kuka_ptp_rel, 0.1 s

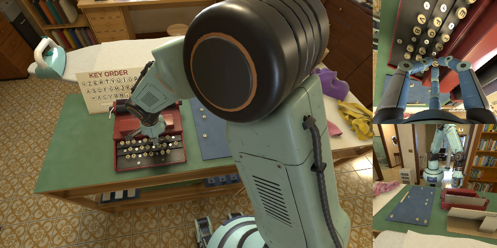R joints -36 27 110 -21 31 52, 405 275 918, 17 0 -99, 99 1 17, 13, tips 0 -14 147, 13 8 146, -13 8 147. Torso joints 277. Base. Head -8 56. Camera 43 200 1515, 55 -8 -83, -14 -99 0

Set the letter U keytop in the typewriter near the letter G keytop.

PTP_REL {A1 -0.04, A2 0.35, A3 0.07, A4 -0.31, A5 -0.33, A6 0.64}
GRIP(0.0)
